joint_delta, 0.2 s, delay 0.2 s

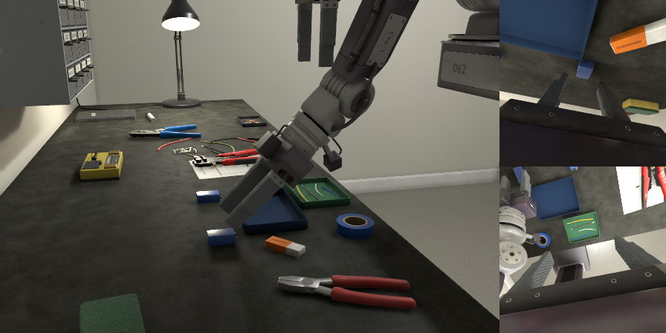R joints 11 14 116 0 49 -11, 371 -246 276, 0 0 -100, 0 -100 0, 110. L joints -40 74 83 64 -30 -30, 559 -80 51, 71 0 -71, 0 100 0, 54. Torso joints 742. Camera 666 584 344, -19 -93 -31, -98 20 -1

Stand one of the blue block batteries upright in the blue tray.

R500499501500500500500 L514561430485511498500
